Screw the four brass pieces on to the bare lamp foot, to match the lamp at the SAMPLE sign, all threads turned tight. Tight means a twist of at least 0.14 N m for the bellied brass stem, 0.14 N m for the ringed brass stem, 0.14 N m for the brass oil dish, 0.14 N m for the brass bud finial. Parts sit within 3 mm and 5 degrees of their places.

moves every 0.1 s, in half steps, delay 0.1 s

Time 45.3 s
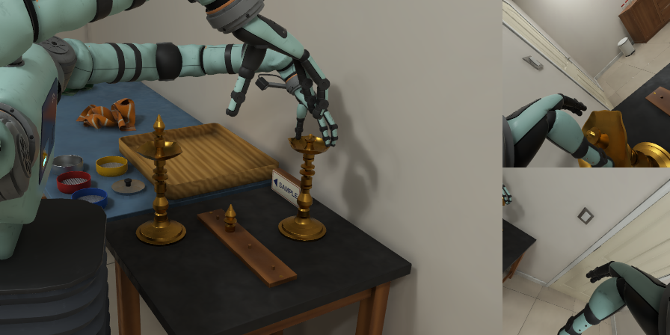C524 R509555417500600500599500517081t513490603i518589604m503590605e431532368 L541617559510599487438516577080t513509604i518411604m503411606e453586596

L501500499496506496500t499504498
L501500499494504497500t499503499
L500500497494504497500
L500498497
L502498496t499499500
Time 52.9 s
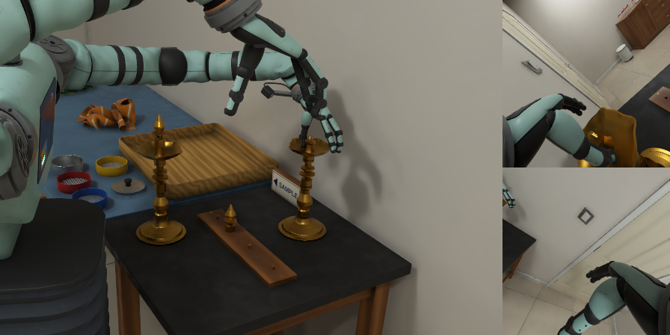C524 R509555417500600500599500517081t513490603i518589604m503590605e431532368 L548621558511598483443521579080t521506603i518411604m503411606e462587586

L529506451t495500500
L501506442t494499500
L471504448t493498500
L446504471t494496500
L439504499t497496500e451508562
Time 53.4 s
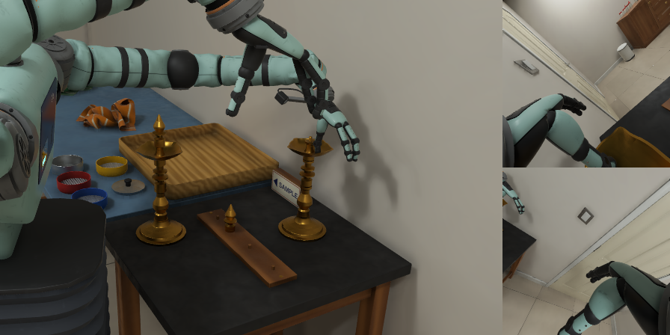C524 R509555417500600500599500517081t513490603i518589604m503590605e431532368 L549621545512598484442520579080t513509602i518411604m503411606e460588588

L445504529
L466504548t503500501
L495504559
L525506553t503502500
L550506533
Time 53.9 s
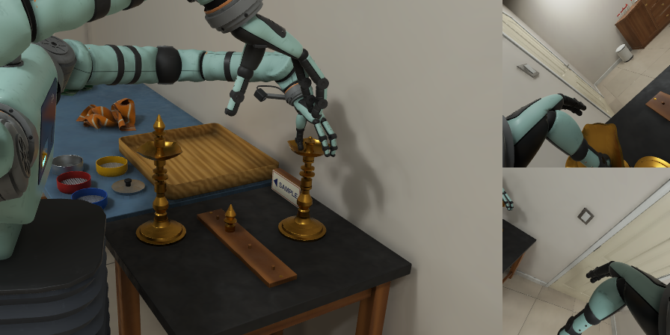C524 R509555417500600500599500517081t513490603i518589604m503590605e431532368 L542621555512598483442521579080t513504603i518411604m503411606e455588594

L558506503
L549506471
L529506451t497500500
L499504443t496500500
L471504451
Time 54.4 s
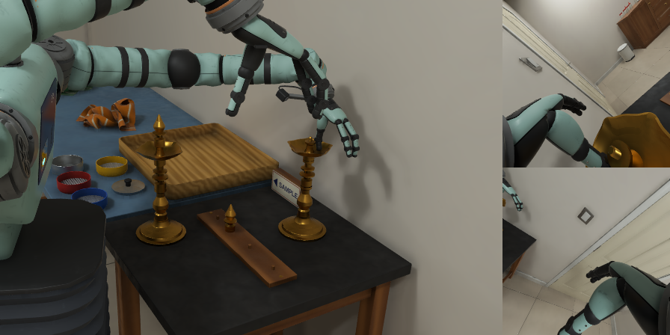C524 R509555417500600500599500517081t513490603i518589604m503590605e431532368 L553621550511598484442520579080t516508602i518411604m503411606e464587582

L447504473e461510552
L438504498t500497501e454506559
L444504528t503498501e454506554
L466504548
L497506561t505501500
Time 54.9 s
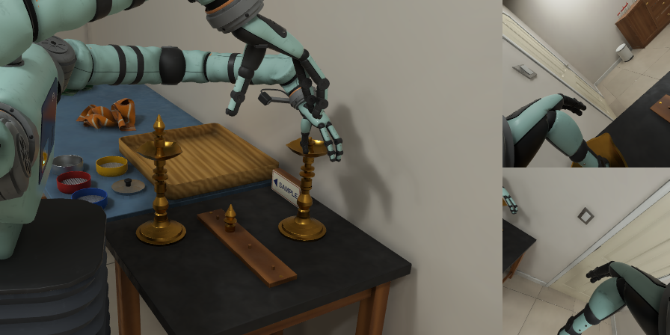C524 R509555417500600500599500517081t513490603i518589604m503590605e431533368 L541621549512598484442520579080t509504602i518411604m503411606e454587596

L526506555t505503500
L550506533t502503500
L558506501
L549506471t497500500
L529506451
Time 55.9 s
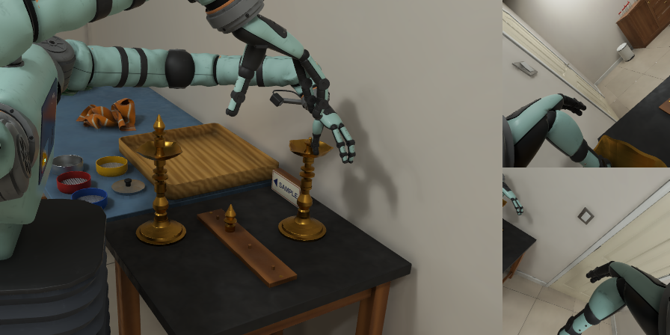C524 R510555417500600500599500517081t513490603i518589604m503590605e431532368 L546621545512598484442520579080t510507602i518411604m503411606e458587591

L464504550t504500500
L495504559
L527504552t504502500
L551504531t502502500
L557504502
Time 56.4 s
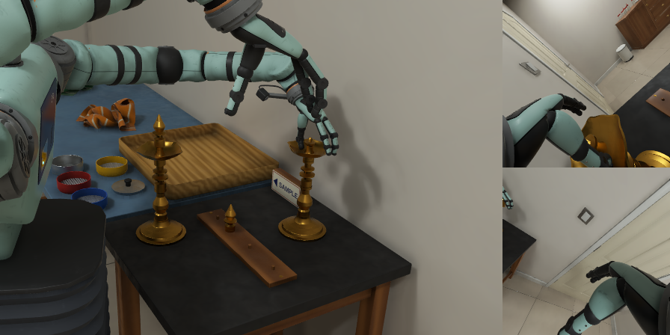C524 R509555417500600500599500517081t513490603i518589604m503590605e431532368 L545621557512598483442521579080t516506602i518411604m503411606e458588590

L549506471
L529506451t497500500
L499504443t496499500
L471504451t495498500
L447504473e460510554
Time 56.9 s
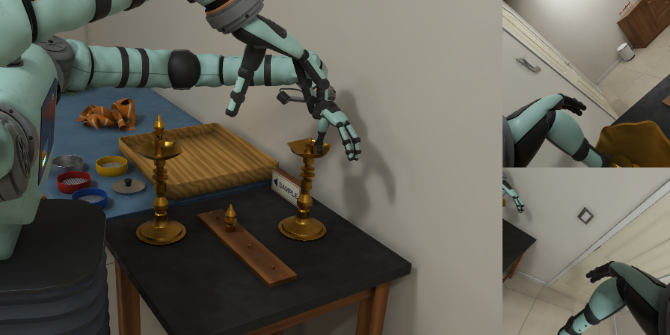C524 R509555417500600500599500517081t513490603i518589604m503590605e431532368 L552622547511598484442520579080t515508602i518411604m503411606e463587585

L438504498e453504561
L444504528e454504554
L464504550t503500501
L497504561t504502501
L527504552t504502500
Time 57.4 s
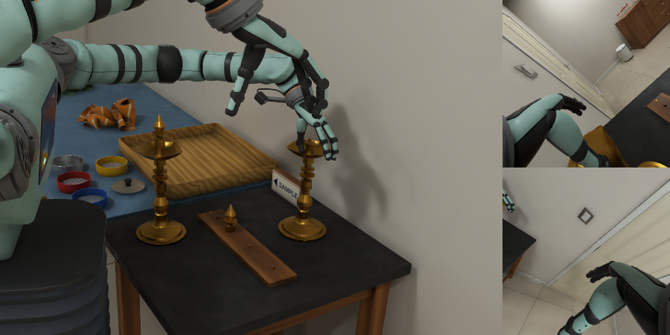C524 R509555417500600500599500517081t513490603i518589604m503590605e431533368 L541622552512598484442520579080t512504603i518411604m503411606e454587596

L551504531t502502500
L557504502
L549504471
L529504451t496500500
L498504442
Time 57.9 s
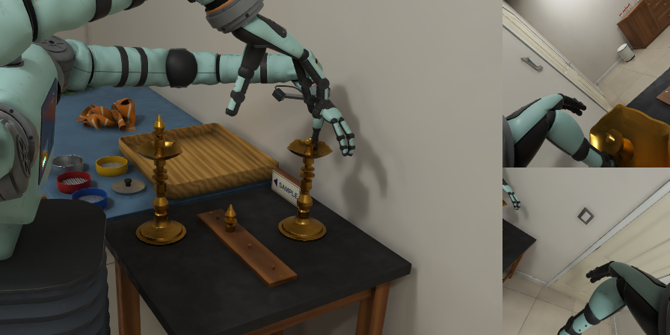C524 R509555417500600500599500517081t513490603i518589604m503590605e431532368 L553622553511598483442520579080t517508602i518411604m503411606e465586582

L471502451t496498500
L447502473t498498500e461506552
L438502498t500498500
L444502528
L464502550t503500500
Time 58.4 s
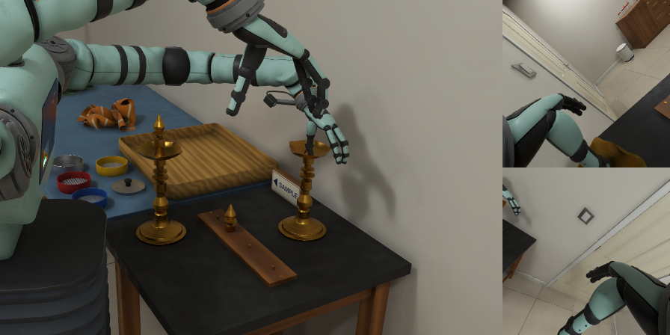C524 R509555417500600500599500517081t513490603i518589604m503590605e431532368 L543622546512598484442520579080t510506602i518411604m503411606e455587594

L495502559t504501500
L527502552
L551502531t501502500
L557502502
L549502471
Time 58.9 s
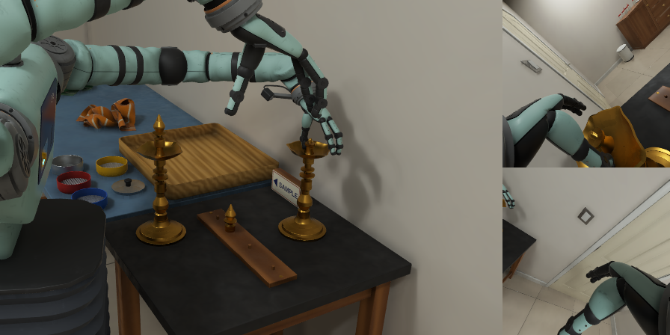C524 R509555417500600500599500517081t513490603i518589604m503590605e431532368 L548622558512598482442521579080t517506602i518411604m503411606e461587587

L529502451t496499500
L499502441t496498500
L471502448e479506530
L446500471
L435500498
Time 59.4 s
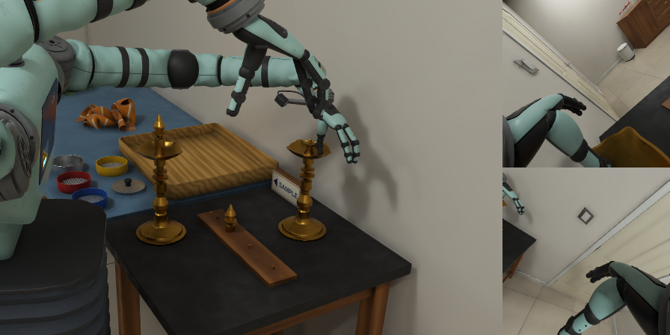C524 R510555417500600500599500517081t513490603i518589604m503590605e431533368 L550622546512598484442520579080t510507602i518411604m503411606e460587588

L442502529
L466502551t504500501
L497502561t504502500
L527502552t503503500
L551502531
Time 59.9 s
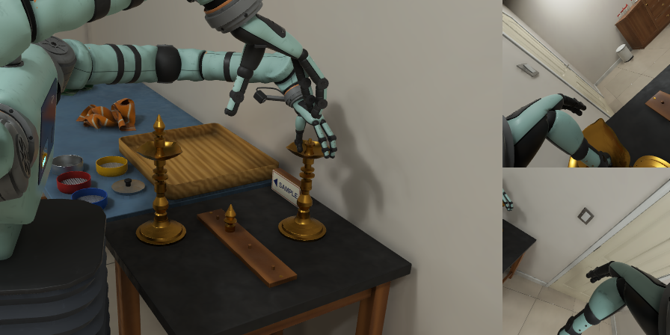C524 R509555417500600500599500517081t513490603i518589604m503590605e431532368 L542622555512598483442521579080t516503603i518411604m503411606e455587594

L558502503t498502500
L548502472t496501500
L529502449t494498500
L499502441t495497500
L482502448t497497500e488504517
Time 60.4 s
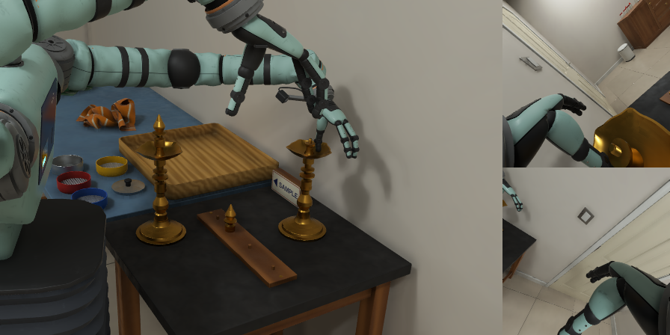C524 R510555417500600500599500517081t513490603i518589604m503590605e431532368 L553622549511598484442520579080t512508602i518411604m503411606e464587582

L484502474
hold
Lt505498501
Lt506498501
Lt507498501
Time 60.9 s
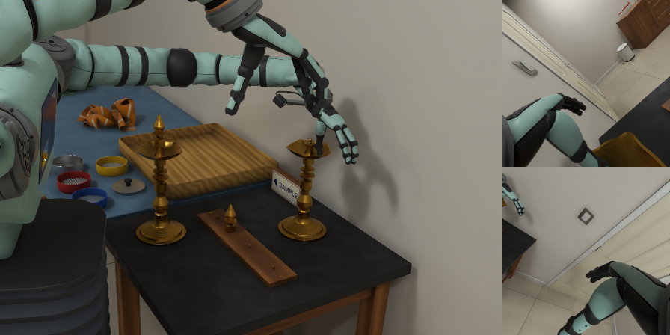C524 R509555417500600500599500517081t513490603i518589604m503590605e431532368 L551622546512598484443520579080t508508602i518411604m503411606e463586584

L497498497t505487504i500509501m501504499
L497492497t504487503i500514501m501509499
L497480497t503488502i500515501m500512500
L497470497t503487501i500507500m500513500
L493460501t502494500i500505500m500506500
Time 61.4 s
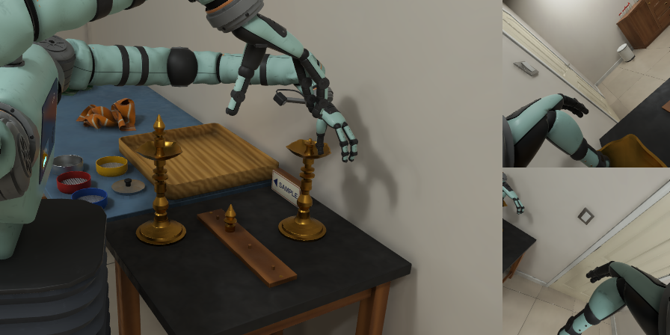C524 R509555417500600500599500517081t513490603i518589604m503590605e431532368 L551619546512598483443521579063t511499604i518426605m504421605e463585584

L477448508501500501500t501497500m500505500
L455448520506500503500t500501500m500501500
L431468534508500506500t500495500i500505500m500503500
L412488544510500507500t500497500i500501500
L405498548511500509500t500498500i500499500m500501500e434478564
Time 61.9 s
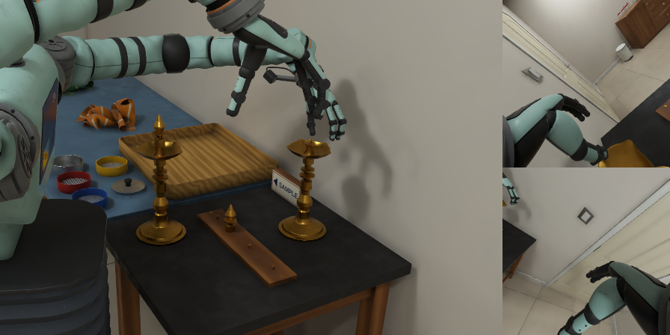C524 R509555417500600500599500517081t513490603i518589604m503590605e431533368 L540609551509599488442515580051t513493604i518431605m504428605e453578598

L405500545511502512500m500501500e432474556
L405500542511502512500
L411512537510506510500
L427542516507520507500
L446572493505532506500
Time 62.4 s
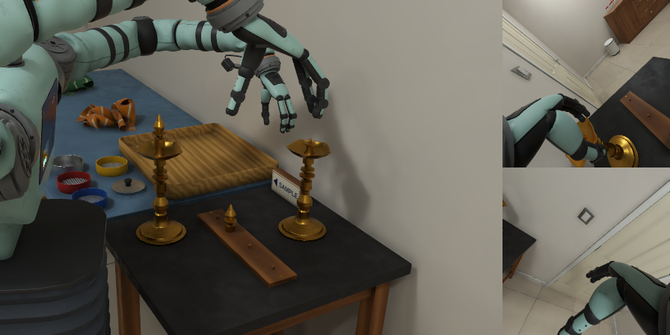C524 R509555417500600500599500517081t513490603i518589604m503590605e431533368 L515612562502600498444503583050t513492604i518429605m504429605e435575610

L465588478503538503500
L476592468500540503500
L477592467500542503500
L477590470500540500500
L474584472500534500500
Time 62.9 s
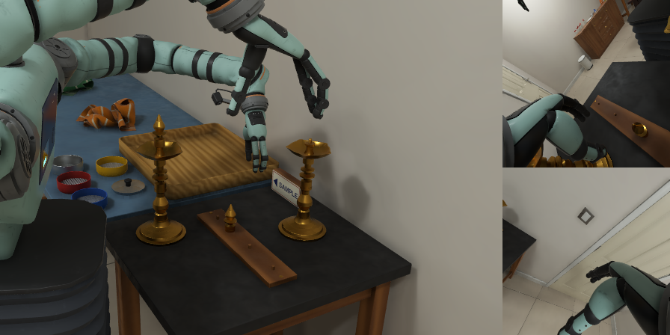C524 R510555417500600500599500517081t513490603i518589604m503590605e431533368 L507637555500600499478500598050t513492604i518429605m504429605e439589607

L468572481500526500500e505538487
L464554490501516499500e493522498
L462538497
L465528503
L474518505
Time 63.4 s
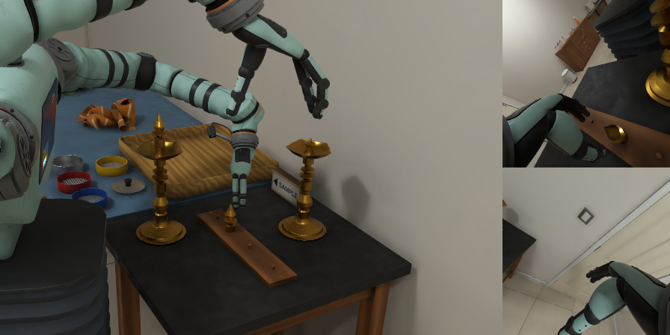C524 R509555417500600500599500517081t513490603i518589604m503590605e431532368 L497655552500600500495500600050t513492604i518429605m504429605e436596607

L489508502
hold
L497496500
L497496500
L497502500t500496500i500505500m500504500
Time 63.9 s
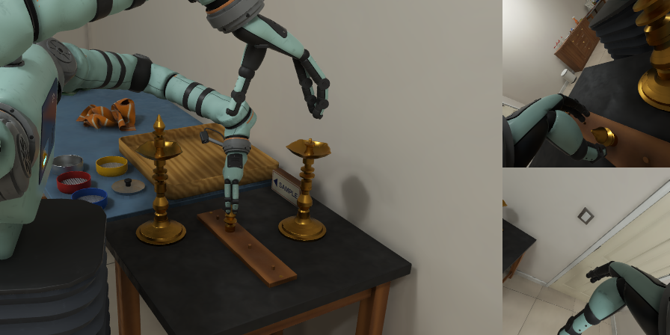C524 R510555417500600500599500517081t513490603i518589604m503590605e431532368 L496656552500600500495500600050t513492604i518429605m504429605e434597608

L497514500t500494500i500506500m500505500
L497524500m500505500
L497526500t500495500i500505500m500505500
L499522499t500496500i500505500m500505500
L499514499t500496500m500505500
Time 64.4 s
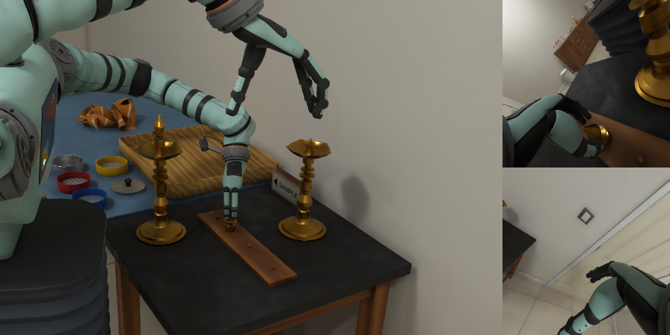C524 R509555417500600500599500517081t513490603i518589604m503590605e431532368 L496662552500600500495500600036t513485604i518437605m504437605e435600606

L497506500t500496500i500504500m500505500
L497502500500500500500t500496500i500504500m500505500
Lt500496500i500504500m500505500
Lt500496500i500504500m500505500
Lt500496500i500504500m500505500
